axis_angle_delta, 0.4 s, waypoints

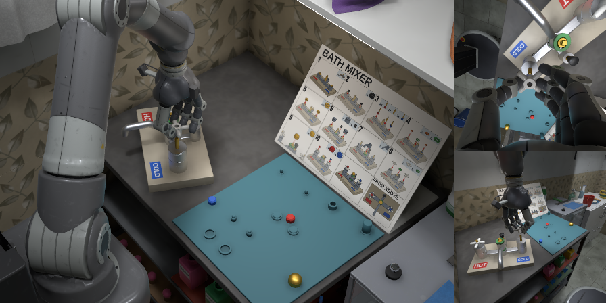R 523 310 176, 0 0 -100, 97 24 0, 22, tips 0 -24 175, 30 24 179, 0 21 177, -30 22 178. Base. Camera -219 -719 1343, 47 53 -71, 75 -66 0

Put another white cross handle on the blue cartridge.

position: -0.1 0.4 -0.9; rotation: 0.52 -0.10 0.85 0.8; gripper: 0.8; thumb: 0.0 0.8 -0.3; index: 0.0 -0.9 -0.2; middle: 0.0 -0.3 -0.1; ring: 0.0 -0.4 -0.1
base: 0.0 0.0 0.0
